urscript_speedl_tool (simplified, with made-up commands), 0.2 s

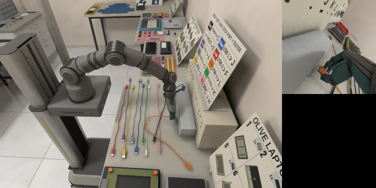R 133 731 611, 5 100 0, -8 0 -100, 11, tips 13 23 104, 20 47 105, 5 46 105. Base. Camera 776, -4 67 74, 100 5 0

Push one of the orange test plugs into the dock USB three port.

speedl(in_tool([0.013, 0.016, -0.004, -0.15, -0.12, 0.35]), a=5)
rq_move(255)
set_thumb([0.000, 0.000, 0.000])
set_index([0.000, 0.000, 0.000])
set_middle([0.000, 0.000, 0.000])
set_base([0.000, 0.000, 0.00])
